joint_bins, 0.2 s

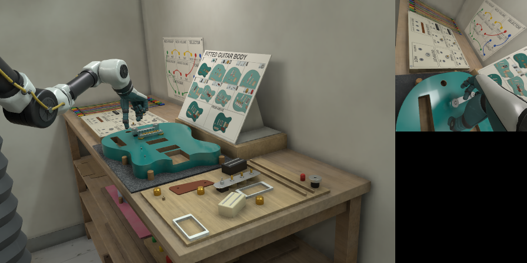R joints 36 -10 67 -8 -66 -1, 635 -140 945, 0 0 -100, 100 8 0, 60, tips 18 4 124, 19 95 125, 4 63 115, -10 40 66, -21 39 60. Torso joints 457. Base. Camera -400 -835 1272, 88 38 -30, 38 -92 -7

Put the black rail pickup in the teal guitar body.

128 128 128 128 128 128 255 128 127 128 131 129 128 129 140 129 128 128 128 128 128 128 128 128 128 128
